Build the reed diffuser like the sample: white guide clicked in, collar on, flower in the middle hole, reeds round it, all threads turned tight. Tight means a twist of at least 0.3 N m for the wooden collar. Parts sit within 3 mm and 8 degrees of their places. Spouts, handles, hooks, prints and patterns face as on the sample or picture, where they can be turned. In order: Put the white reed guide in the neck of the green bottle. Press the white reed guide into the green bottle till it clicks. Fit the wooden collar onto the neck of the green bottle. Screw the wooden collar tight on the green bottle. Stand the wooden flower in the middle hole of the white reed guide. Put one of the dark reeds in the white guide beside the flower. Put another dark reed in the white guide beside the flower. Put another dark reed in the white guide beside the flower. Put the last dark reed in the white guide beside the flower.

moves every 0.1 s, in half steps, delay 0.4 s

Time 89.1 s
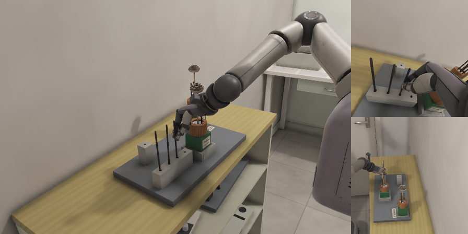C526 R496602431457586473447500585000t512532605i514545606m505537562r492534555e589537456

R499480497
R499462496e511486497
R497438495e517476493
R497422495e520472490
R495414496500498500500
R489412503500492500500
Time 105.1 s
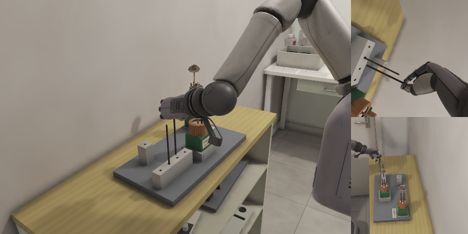C526 R497582423498554584400495501000t513531605i514546605m505537560r492534554e569513423

R533488555
R514498534
R503502516502500501500
hold
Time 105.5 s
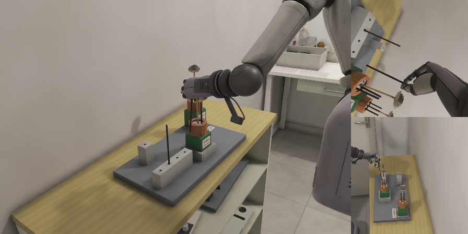C526 R509574438491549587401489496000t513531605i514546605m505537560r492534554e589510432

hold
hold
hold
hold
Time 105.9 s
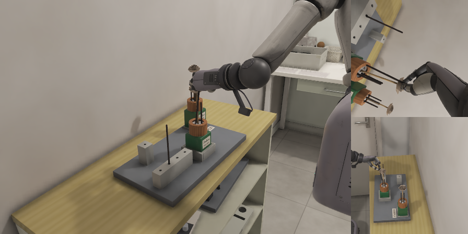C526 R513572446489547588401487494000t513531605i514546605m505537560r492534554e597511437

hold
R497498497
hold
hold
R499500497
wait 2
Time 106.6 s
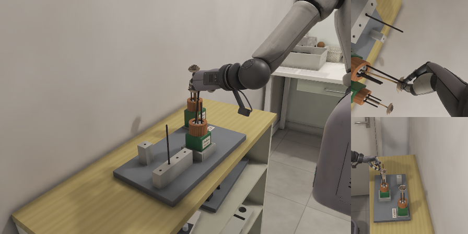C526 R513572446489546588401487494000t513531605i514546605m505537560r492534554e597511437

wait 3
R498502499502500494500
R499504502504502489500
R499508502507502485500
R499508502506502487500
hold
hold
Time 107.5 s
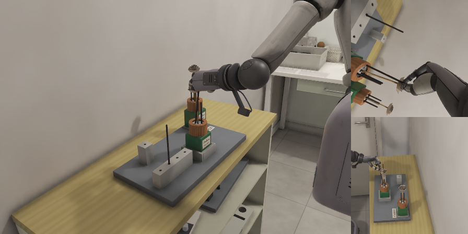C526 R513573446489546588401488494000t513531605i514546605m505537560r492534554e596511437

R498500499501500498500
hold
hold
hold
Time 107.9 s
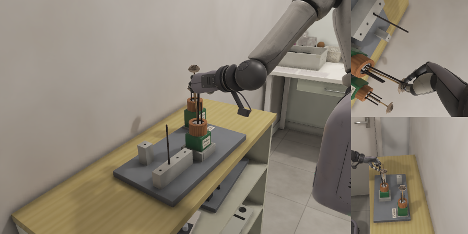C526 R513574446493544589400495495000t513531605i514546605m505537560r492534554e595510435

R500504500
R502508501
R502514501
R500514500
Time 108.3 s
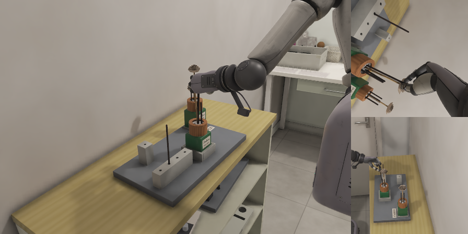C526 R513574447493544590400495495000t513531605i514546605m505537560r492534554e594510435

R500510500
hold
hold
hold
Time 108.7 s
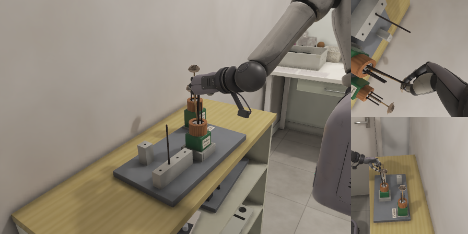C526 R513575447493544589400495495000t513531605i514546605m505537560r492534554e594511435

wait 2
R499504502496500501500
R502508507492500504500
R505514512490500505500
R504520514488500505500
R503530511
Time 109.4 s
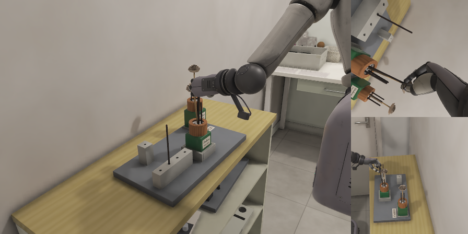C526 R513576447493544590400495495000t513531605i514546605m505537560r492534554e593511436

R500538506493500502500e488522524
R497544503
R497546501
R497550503499500497500
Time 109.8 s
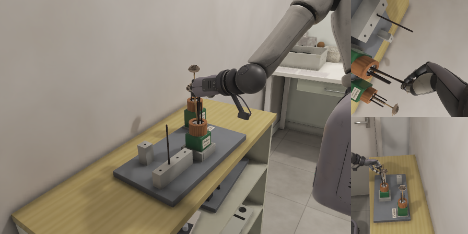C526 R514578449492548587400493495000t513531605i514546605m505537560r492534554e595513438

R497552503497500497500
R495554503493500496500
R495554503493500496500
R495550503493500496500e476528517
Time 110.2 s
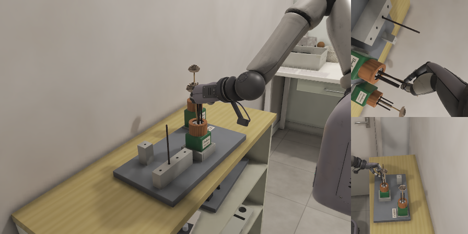C526 R514585450492551586400492495000t513531605i514546605m505537560r492534554e592516441

R497544503495500496500
R497530501
hold
hold
